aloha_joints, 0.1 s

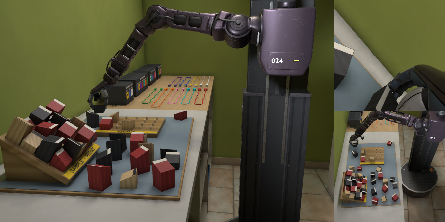R joints 33 109 -122 68 75 12 86, 22 -740 71, 0 -1 -100, 21 -98 1, 34, tips 13 16 104, 19 63 105, 5 63 105, -8 34 52, -18 33 46. Torso joints 667. Base. Camera 1262 -177 393, -95 -20 -25, -20 98 -2
[0.570, 1.910, -2.125, 1.187, 1.307, 0.206, 1.500, 0.42, 0.013, 0.016, 0.104, 0.019, 0.063, 0.105, 0.005, 0.063, 0.105, -0.008, 0.034, 0.052, -0.018, 0.033, 0.046, 0.667, 0.000, 0.000, 0.000]

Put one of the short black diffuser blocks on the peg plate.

[0.792, 2.131, -2.139, 1.450, 1.383, 0.154, 1.017, 0.24, 0.016, 0.046, 0.094, 0.018, 0.046, 0.101, 0.004, 0.047, 0.100, -0.008, 0.034, 0.051, -0.018, 0.033, 0.046, 0.668, 0.000, 0.000, 0.000]
